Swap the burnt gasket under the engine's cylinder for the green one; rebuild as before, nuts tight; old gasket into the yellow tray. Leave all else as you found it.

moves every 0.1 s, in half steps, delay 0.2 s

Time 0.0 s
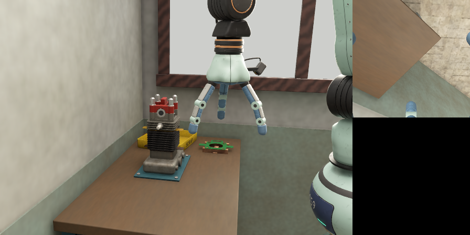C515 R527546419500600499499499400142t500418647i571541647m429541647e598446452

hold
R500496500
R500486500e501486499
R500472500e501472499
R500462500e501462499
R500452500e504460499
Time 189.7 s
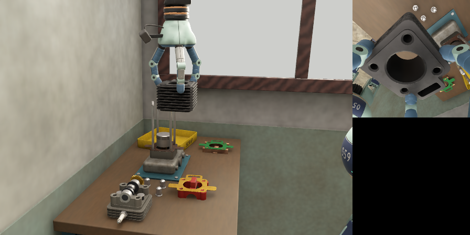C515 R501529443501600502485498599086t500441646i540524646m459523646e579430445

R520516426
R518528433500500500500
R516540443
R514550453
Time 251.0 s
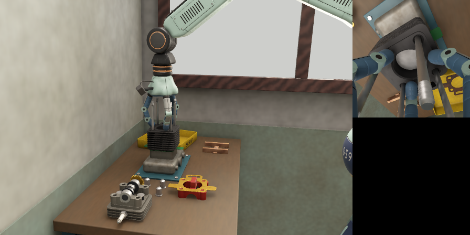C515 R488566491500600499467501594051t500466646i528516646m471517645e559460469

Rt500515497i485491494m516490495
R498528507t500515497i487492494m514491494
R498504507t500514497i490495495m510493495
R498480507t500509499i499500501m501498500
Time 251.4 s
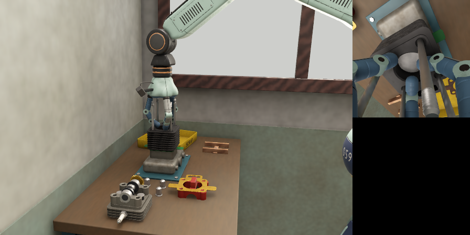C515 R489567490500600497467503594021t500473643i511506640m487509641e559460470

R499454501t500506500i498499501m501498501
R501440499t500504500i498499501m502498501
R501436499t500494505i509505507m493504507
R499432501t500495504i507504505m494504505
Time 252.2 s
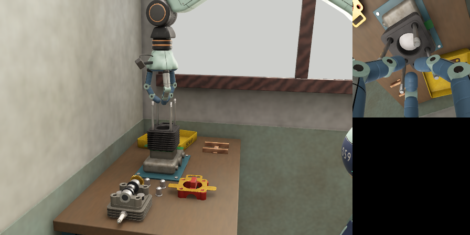C515 R488546492499600500467500594007t500486643i508505642m491505642e564450467

hold
R503498495i502501501m498501501
R529482469501500507500
R556474439502498517500
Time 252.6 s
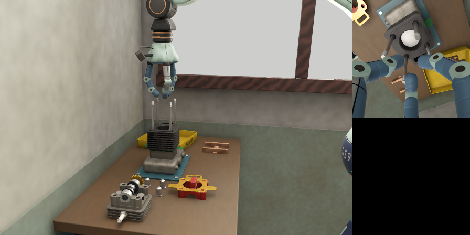C515 R489542491500600500467500594022t500481647i516509646m484509646e566448467

R569492425504500529500
R571522423505504539500
R569544427503506543500
R569554427503506543500
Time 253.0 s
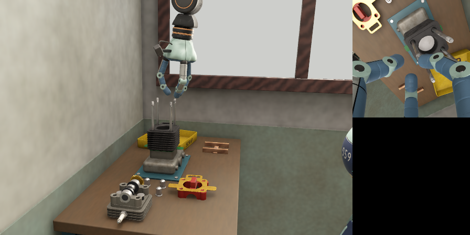C515 R501541476479598503469490595023t500481647i517510647m483510647e582428458

R563560433503506540500
R560566435505504539500
R556574439506502537500
R550578442507500534500
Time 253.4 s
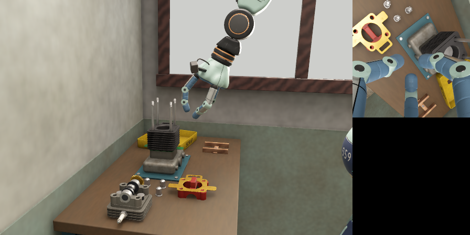C515 R515554462450586508479478595023t500481647i517510647m483510647e588424451

R547584447508496533500
R542584454508494533500
R539586460508492533500
R536584465510492532500
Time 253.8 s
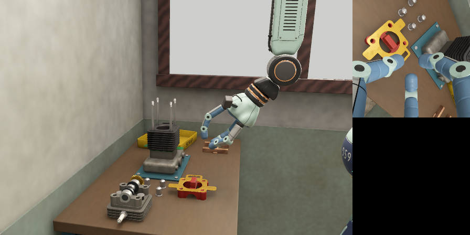C515 R525572450430571512484468593023t500481647i517510647m483510647e569441443

R530576473510492532500
R527570482508492530500
R518556490506494527500
R513544496504496523500
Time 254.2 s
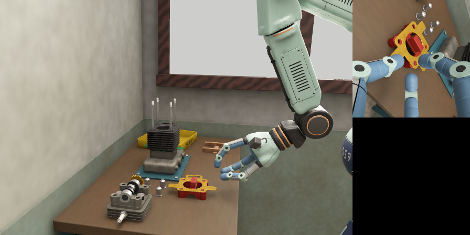C515 R532589444416552512487458590023t500481647i517510647m483510647e550476433

R506524497502498514500
R501508499
hold
R500500500
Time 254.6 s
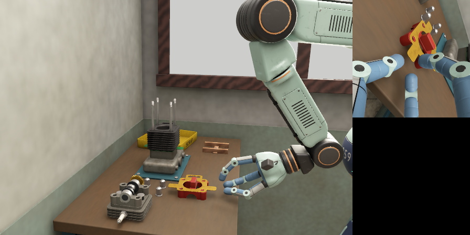C515 R533594443410542511490455589023t500481647i517510647m483510647e547492431

hold
R491508502
R481514503
R476514503
R474508504
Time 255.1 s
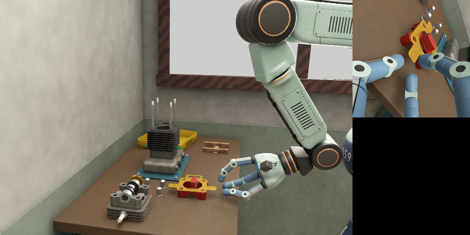C515 R531596444410542511490455589023t500481647i517510647m483510647e547493432

R476504503
R479500503
R487500504
R496500501
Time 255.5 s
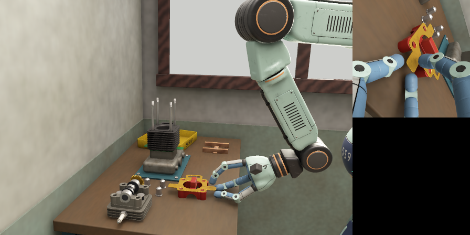C515 R526597445410542512490455589023t500481647i517510647m483510647e547491434

hold
hold
Rt500505500i495497500m504498500
R500502500
R500504500t500505500m505497500
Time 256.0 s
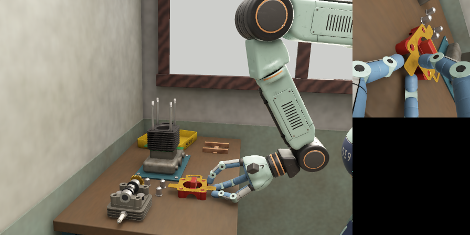C515 R525597445410542511490455589022t500481647i516509647m484509647e547491434

Rt500506500i495497500m505497500
R500502500t500505500i495497500m505497500
Rt500505500i495497500m505497500
Rt500506500i495497500m505497500
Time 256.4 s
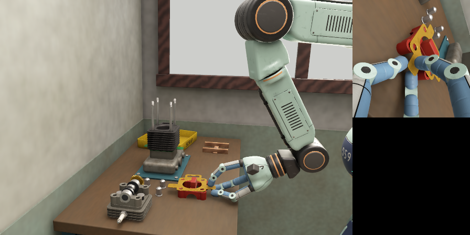C515 R526598445410543511490455589008t500489647i510506647m489506647e547492434

Rt500500499i499500499m506497499
Rt500503498i495497497m504498498
Rt500508496i488493493m509495494
R500496500t500513493i482489489m514493490
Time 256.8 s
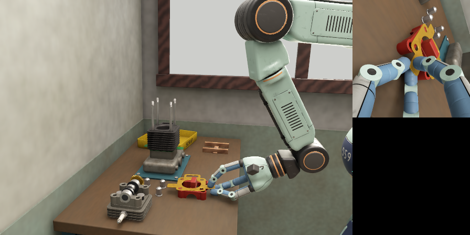C515 R525598445410542511490455589004t500490647i510506648m492504648e547492434

R500490500501500501500t500514492i481488487m516492489
R501484499501500507500t500513493m515493490
R501480499502500511500i482490489m515493490
R500476500501500516500
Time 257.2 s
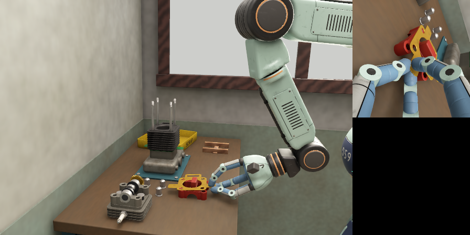C515 R526596445409540512491454588000t500493646i508504647m494502646e547491434

R501470501502500520500
R501466501503500521500i483490488m515492490
R500464500502500520500
R500464500502500514500
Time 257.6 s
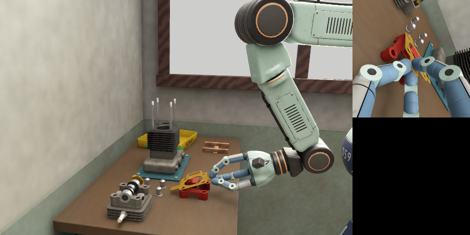C515 R526589445405527512497452588000t500493646i508504647m494503646e547494433

R500466500502500511500i483490488
R500480500
hold
hold
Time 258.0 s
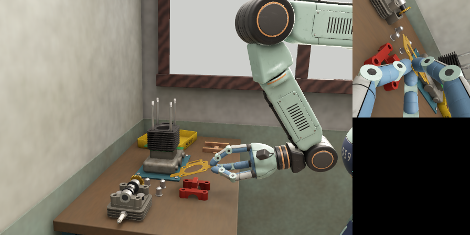C515 R526582445403519512501451587000t500493646i508504647m494503646e547493432

hold
R493474504500502503500
R487446509503504506500
R479426513504504507500
R476412516504504507500
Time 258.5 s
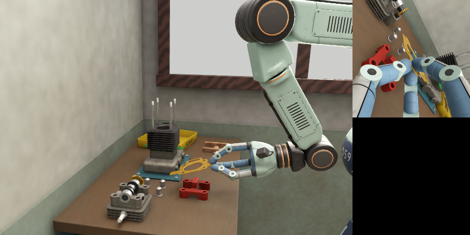C515 R525578445402518513503451587000t500493646i508504647m494503646e548487433

R473404518504506507500
R473404521504506507500
R471404531504506510500
R469410544504506510500
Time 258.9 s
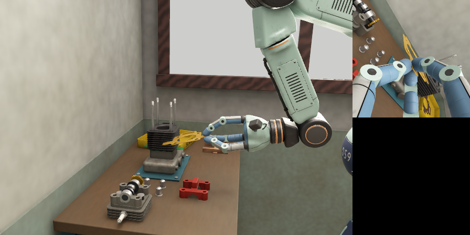C515 R519558449402512517509448585000t500493646i508504647m494503646e554465437

R468430561504506510500
R467448578505506509500
R469476592
R472496595500500503500
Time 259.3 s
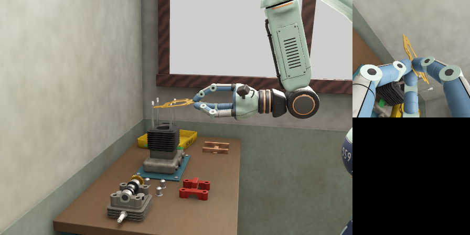C515 R513540461403505522516447583000t500493646i508504647m494503646e561451449

R476512584
R476518567
R482516549
R485514532
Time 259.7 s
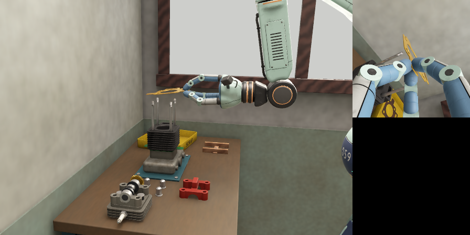C515 R506540480403503523518447583000t500493646i508504647m494503646e563452466

R493508517
R498502504
hold
hold
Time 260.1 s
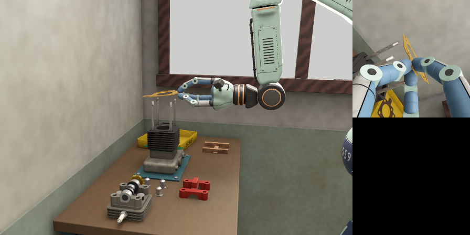C515 R504542486403503523517447583000t500493646i508504647m494503646e563454470

R497516500503502506500
R494530500502504511500
R494526500502502509500
R497514500
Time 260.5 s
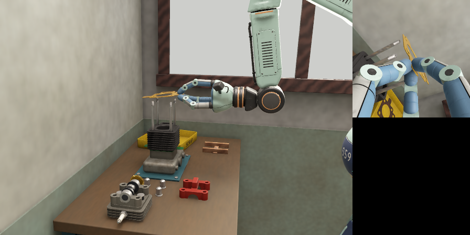C515 R503546486403499524521447582000t500493646i508504647m494503646e559460470

R500512500
R501512499
R500510500
R500510500
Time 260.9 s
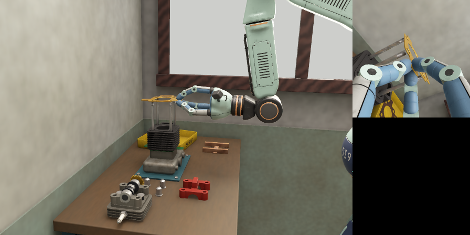C515 R503549486403497524522446581000t500493646i508504647m494503646e557464470

R500512500
R500514500
R500512500
R500512500
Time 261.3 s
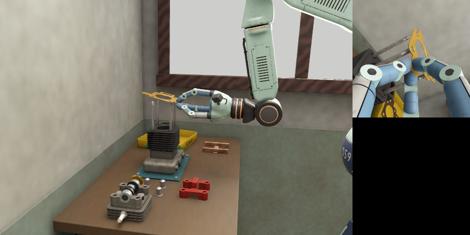C515 R503551486403497524522446581000t500493646i508505647m494503646e556466470

hold
hold
hold
R497510503
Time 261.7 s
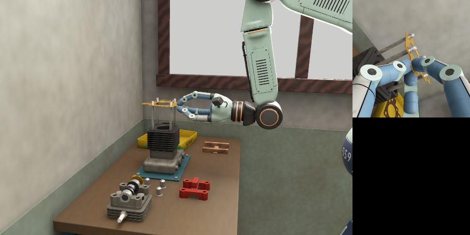C515 R503552486403497524522446581000t500493646i508504647m494502645e556467471

R497522503
R497530503
R497530503499500501500
R497534503
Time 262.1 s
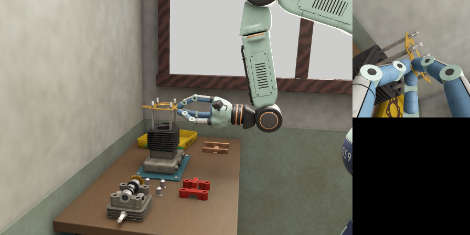C515 R503556486403497524522446581000t500493646i508504647m494503645e554472471

R497538503
R497538503
R496534501
R497530503
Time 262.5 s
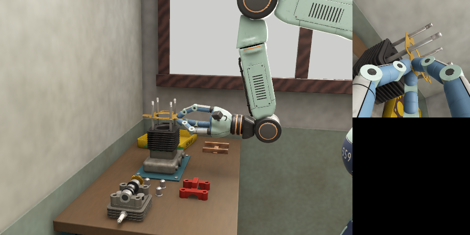C515 R503564486403497524522447582000t500493646i508504647m494503645e552480472

R497526503
R497520503
R497516503
hold
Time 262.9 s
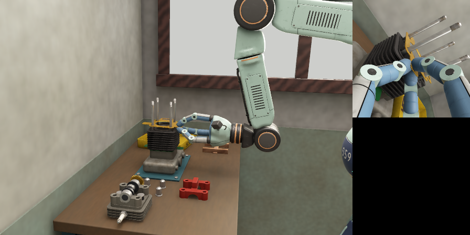C515 R503569486403497524522447582000t500493646i508504647m494503645e551486472

hold
R494500503
hold
Rt500509495i487493492m511494493
Rt500503499i495497498m504498498
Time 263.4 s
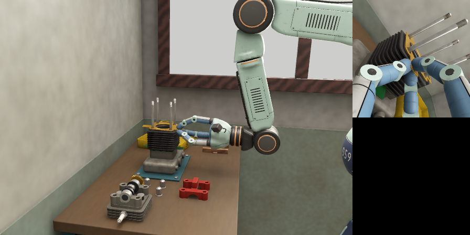C515 R503571486403497524522447582000t500493646i508504647m494503645e551487472

R497500503t500499500i501500500m499501500
Rt500497500i503502500m497502500
Rt500495500i504503500m496503500
Rt500485500i512508499m489507500
Rt500483501m489507501
Rt500482501i507504500
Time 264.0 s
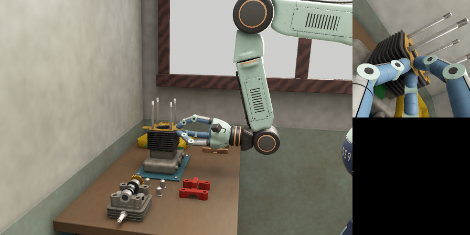C515 R503571486403497524522447582010t500489645i513507647m489506646e551487473

Rt500487501m495503501
Rt500490501
Rt500494501i498499499m501500499
R501500499t500505500i492496497m507496497
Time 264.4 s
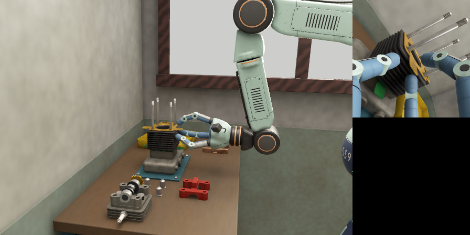C515 R503571486403497524522447582032t500473645i520512647m481511647e551487473

R509500498t500512497i486492493m513492493
R516500497t500515496i485492493m515492493
R520498495m510494494
R526500493t500495503i512507505m489507505
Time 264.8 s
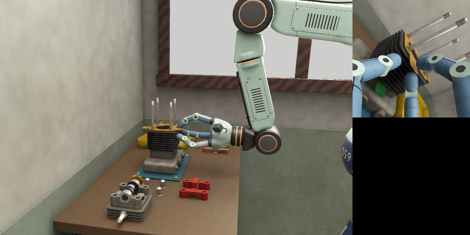C515 R505571486403497524522447582009t500482643i509505642m491505641e551487473

R527500492i514508506
R517500495t500492504i512507505
Ri505503502
hold
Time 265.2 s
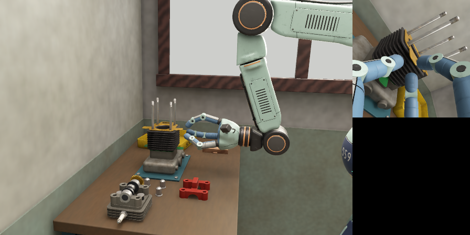C515 R510571484403497524522447582027t500478646i518511646m483510646e550488473

hold
R505490479500496497500t500488500i511506500m489506500
R511480458496492493500t500476500i521512500m478512501
R507476448491492481500t500466500i530517500m470517500
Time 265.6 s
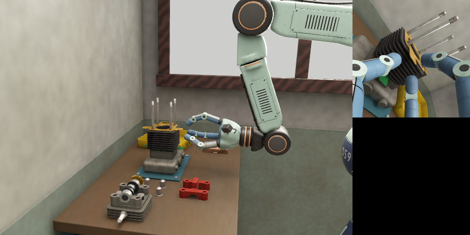C515 R511570483403498523520446582033t500475647i521512647m479512646e550487472

R500476443486490467500t500469500i529517500m471517500
R493478442482490459500
R485482438481490455500i510506499
R471488435481490452500
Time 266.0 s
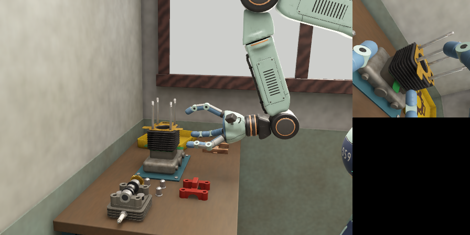C515 R511565470403521515503453588107t500438647i553531647m447531647e554467462

R458494433481490452500
R445500436483494451500
R438504440484496450500
R435506440486498448500
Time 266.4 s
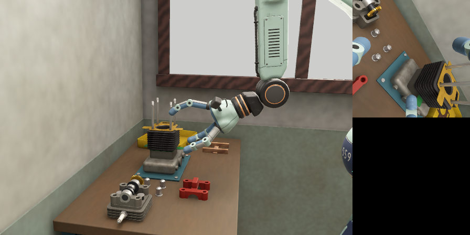C515 R502565455416555504484468593114t500436647i556532646m444533647e566444451

R435508443489502448500
R442508450493504453500
R447508453494504457500
R448512450494504457500
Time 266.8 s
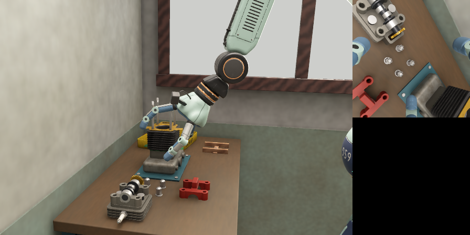C515 R488567442441581499476484596114t500435647i556533646m444533647e569441445

R442518447496506453500
R442530450500510452500
R447540456500512452500
R461546468502510458500
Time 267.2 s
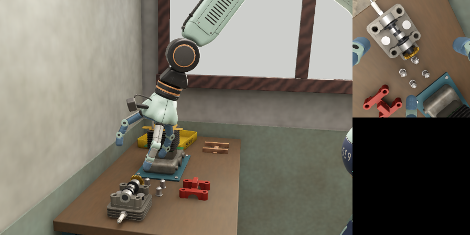C515 R477571431472596498478496597114t500435647i556533646m444533647e559454439

R474546480503510465500
R488534492503508476500
R496518498501504489500
hold
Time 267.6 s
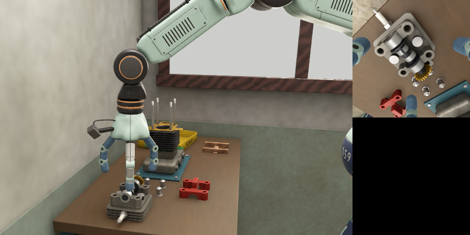C515 R472581426499600500484499599114t500435647i556533646m444533647e549479436

hold
R500498500
hold
R500502500
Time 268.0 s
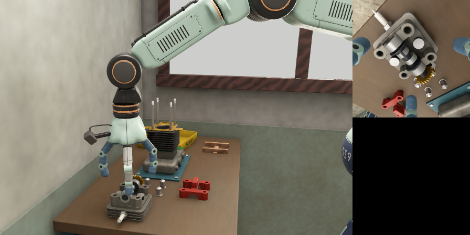C515 R472581426500600500484500599114t500435647i556533646m444533647e549480436

R500514500
R499528499
R499538499
R499546499
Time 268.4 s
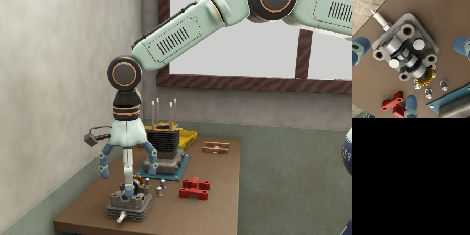C515 R472584426500600500484500599114t500435647i556533646m444533647e548482436

R499548499
R501546499
R500536500
R500526500
